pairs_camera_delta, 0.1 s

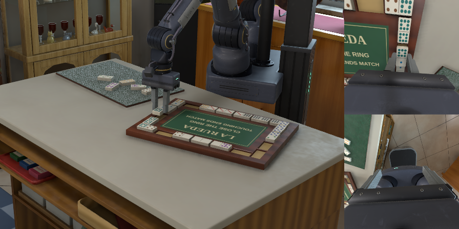R 54 -506 2280, -2 92 38, 35 -35 87, 110. L -37 -22 1794, -2 92 38, -88 -20 43, 27. Base. Camera 713, 3 -92 -38

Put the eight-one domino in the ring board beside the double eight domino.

R: position x=+0 y=+0 z=+0 rotation rx=+0.0 ry=+0.0 rz=+0.1 | L: position x=-1 y=+5 z=+3 rotation rx=+0.0 ry=-0.1 rz=-0.1 grip=-12
